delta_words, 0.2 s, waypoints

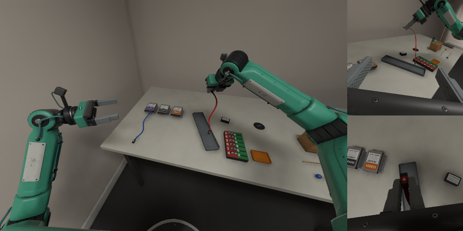R 199 297 558, -9 81 59, 99 1 14, 13. L -240 282 377, 92 7 40, 40 -4 -92, 110. Camera 567, 0 65 76, 100 0 0

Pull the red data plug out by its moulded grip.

R close 13 L right 0 tipaway 0
